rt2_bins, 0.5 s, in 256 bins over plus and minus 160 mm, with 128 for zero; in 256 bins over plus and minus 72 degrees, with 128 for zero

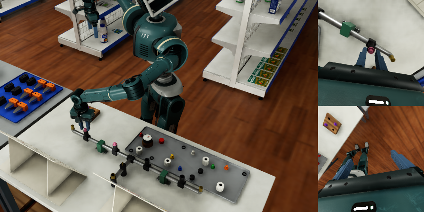R 300 -296 1226, 0 0 -100, 0 -100 0, 110. L 527 194 957, -1 -1 -100, 78 -63 0, 25. Base. Camera 721 1441 2127, -34 -68 -65, -90 44 1

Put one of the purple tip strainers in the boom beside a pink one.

0 128 128 128 128 128 128 0 116 91 146 128 128 128 197 128 128 128
